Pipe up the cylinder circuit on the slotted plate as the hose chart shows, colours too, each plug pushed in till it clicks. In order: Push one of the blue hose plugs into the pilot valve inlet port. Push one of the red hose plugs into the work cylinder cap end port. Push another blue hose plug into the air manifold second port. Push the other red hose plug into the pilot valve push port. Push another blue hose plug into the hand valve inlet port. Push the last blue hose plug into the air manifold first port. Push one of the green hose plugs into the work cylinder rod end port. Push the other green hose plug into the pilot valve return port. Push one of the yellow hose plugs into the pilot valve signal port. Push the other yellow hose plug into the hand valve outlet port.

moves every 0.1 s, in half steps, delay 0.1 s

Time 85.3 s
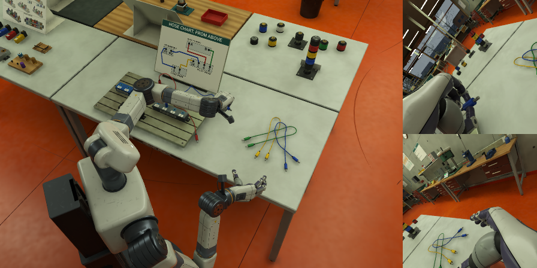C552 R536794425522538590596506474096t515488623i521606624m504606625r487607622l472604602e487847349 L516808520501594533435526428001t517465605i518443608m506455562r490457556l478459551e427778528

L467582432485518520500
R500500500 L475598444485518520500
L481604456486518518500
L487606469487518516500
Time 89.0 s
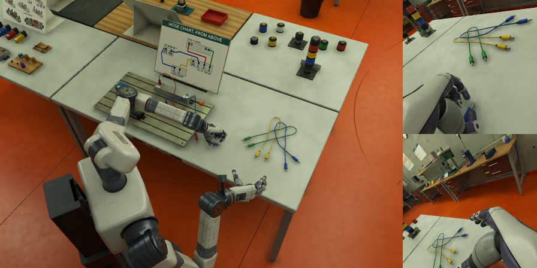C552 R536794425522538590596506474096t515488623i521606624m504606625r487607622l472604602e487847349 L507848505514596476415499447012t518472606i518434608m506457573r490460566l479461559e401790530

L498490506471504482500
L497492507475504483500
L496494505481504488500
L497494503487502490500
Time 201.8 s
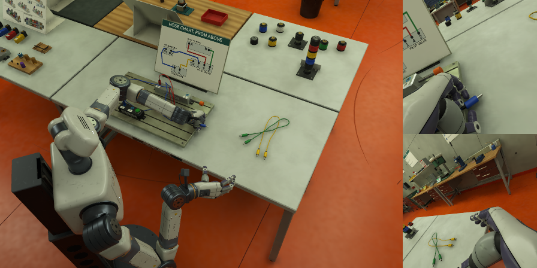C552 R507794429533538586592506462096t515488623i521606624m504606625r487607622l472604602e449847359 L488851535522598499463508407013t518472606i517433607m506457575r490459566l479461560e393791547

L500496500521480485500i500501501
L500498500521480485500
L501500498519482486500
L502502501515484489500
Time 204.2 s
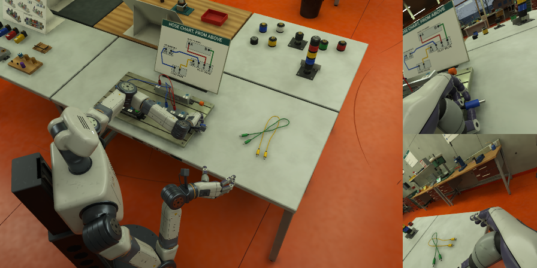C552 R507794429533538586592506462096t515488623i521606624m504606625r487607622l472604602e449847359 L488850536533591524484530406005t518468606i518439608m506457575r490459566l479461560e399797544

Li500505500
Lt499498500i500505500
Lt500501500i500502499
Lt500497498i501505497m500500498r500500499l500500499
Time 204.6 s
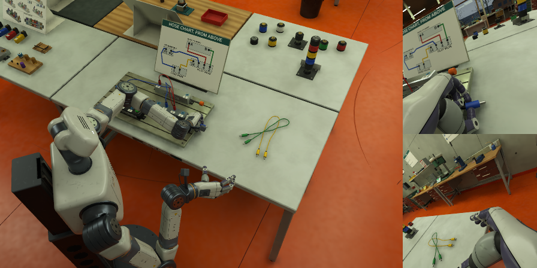C552 R507794429533538586592506462096t515488623i521606624m504606625r487607622l472604602e449847359 L488850536533591524484530406003t517467607i518442609m506457575r490459566l479461560e399797544

Lt501494497i502507496m500500497r500500497l500500497
Lt501492497i502508496m500500497l501500497
Lm500500497r500500497
Lm500500497r500500497l501499497
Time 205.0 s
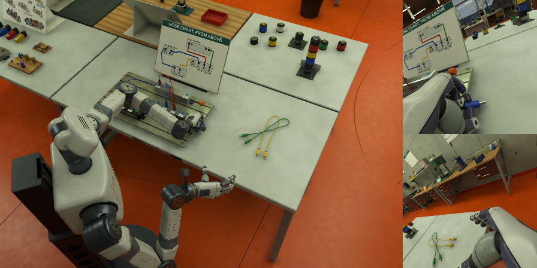C552 R507794429533538586592506462096t515488623i521606624m504606625r487607622l472604602e449847359 L488850536533591524484530406002t518467606i520443608m506457571r490460563l479461557e399797544

Lt500494497i500506497m500500497
Lt500497498i500504498m500500497r500500497l500500498
Lm500500497r500500497l500500498
Lm500500497r499499498
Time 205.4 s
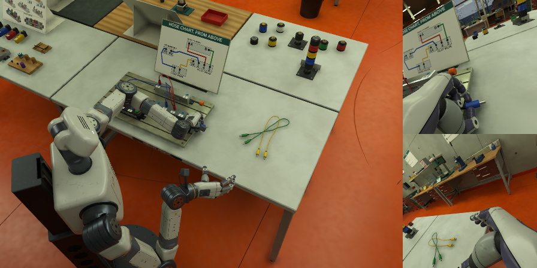C552 R507794429533538586592506462096t515488623i521606624m504606625r487607622l472604602e449847359 L488850536533591524484530406001t518466606i519443608m506457567r491460559l479460554e399797544

Lt500495497i501507496m500499498l500499499
Lt500492496i501509495m500499498r499499499l500499499
Lm500499498r500499498l500499499
Li502510495l500499499
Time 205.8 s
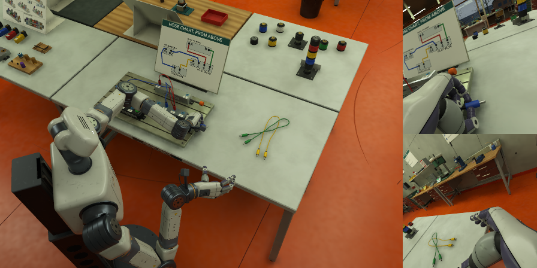C552 R507794429533538586592506462096t515488623i521606624m504606625r487607622l472604602e449847359 L488850536533591524484530406002t518466606i518443608m506455564r490459558l478459552e399797544

Li502509495r500499498l500499499
hold
hold
L493478501
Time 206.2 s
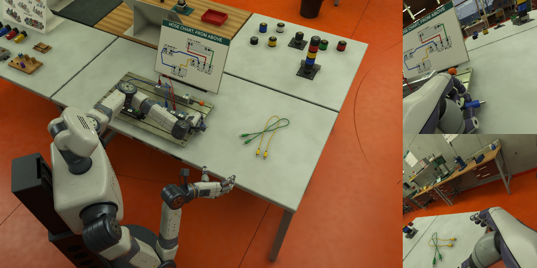C552 R507794429533538586592506462096t515488623i521606624m504606625r487607622l472604602e449847359 L488850536533591524484530406002t518466606i519443609m506455564r490458556l478458551e399797544

L483454504502502501500e484474513
L464434509507508503500e465456522
L448428511515518506500e442454526
L437432517520524508500e423456525
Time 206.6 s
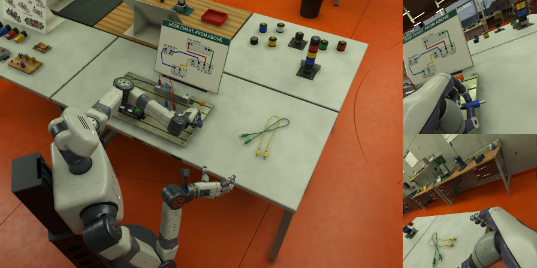C552 R507794429533538586592506462096t515488623i521606624m504606625r487607622l472604602e449847359 L482839538533591526478534409002t518466606i519443608m506455564r490458556l478458551e392790547

L434440518521528511500t501491496i502510494m500500499r500499500e414454521
L431448519523530512500t501489494i502512492
L429450521526530511500t500492496i501509494l500500499
L427456524526530511500
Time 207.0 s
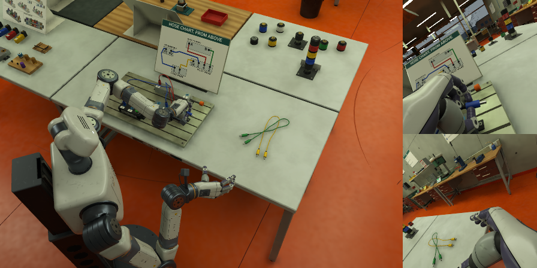C552 R507794429533538586592506462096t515488623i521606624m504606625r487607622l472604602e449847359 L469828542532588534458546422002t518466607i520443608m506455563r490457556l478458551e374781550

L424456527526530511500
L424460527525532512500t500491495i501510494
L424464527523532512500t500492496i501509494
L423468529523530512500t501491496i502510494
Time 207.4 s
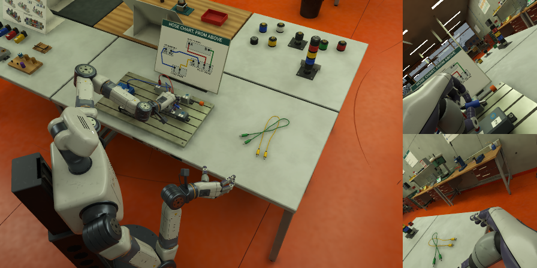C552 R507794429533538586592506462096t515488623i521606624m504606625r487607622l472604602e449847359 L454820547533584543439554442002t518466606i518443608m506455563r490457556l478458550e349770547

L422470531524530510500t501489495i503512493
L424472533526530511500t501491496i502510494e381438432
L423474535524530510500
L425476536524530510500t501489494i503512492
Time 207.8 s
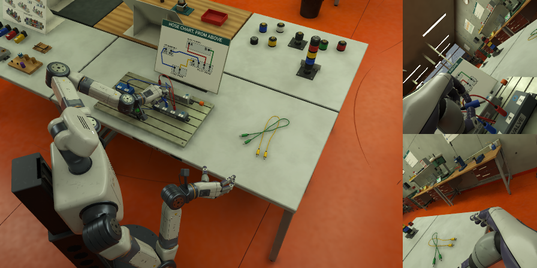C552 R507794429533538586592506462096t515488623i521606624m504606625r487607622l472604602e449847359 L439814554537579550425557465002t518466607i520443609m506455563r490457556l478458550e326758534

L424478538524532510500t501487493i502513491
L423482540524532510500t501486492i503515490
L423482540523530512500t501484491i504516489
L422484542525530512500t501482490i504518487
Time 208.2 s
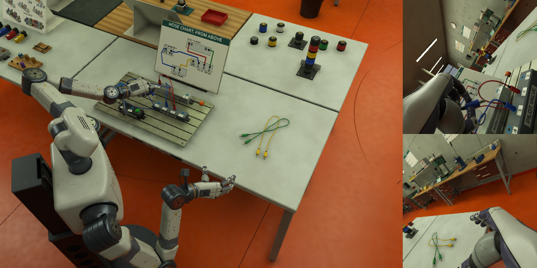C552 R507794429533538586592506462096t515488623i521606624m504606625r487607622l472604602e449847359 L424809562542573555417555492001t518466606i518444608m506455563r490457556l478458550e309755517

L422486543525530512500
L422490543523532512500
L423492544523532512500
L425492545523532512500
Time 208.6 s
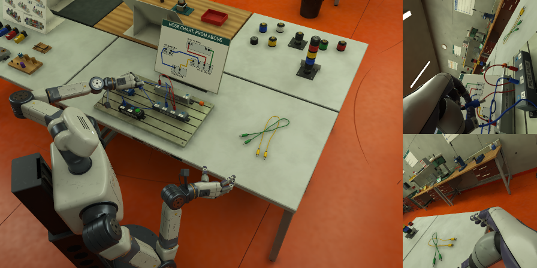C552 R507794429533538586592506462096t515488623i521606624m504606625r487607622l472604602e449847359 L408807571548566557414547518001t518466606i519444608m506455563r490457556l478458550e299777502

L427490546523530512500
L426490548523530512500
L428490548524530510500
L431490552524532510500
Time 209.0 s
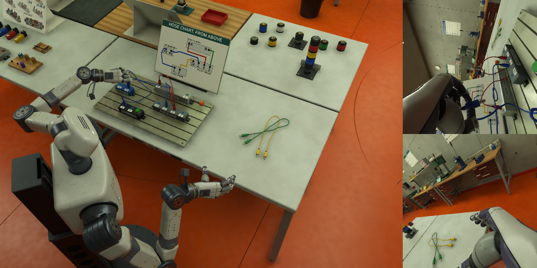C552 R507794428533538586592506462096t515488623i521606624m504606625r487607622l472604602e449847359 L394805580555561557417535543001t518466606i519444608m506455563r490457556l478458550e300789500

L435490553525532512500e523512540
L441494560525530512500e528502553
L451500566523530512500e535496562
L467520569523530512500
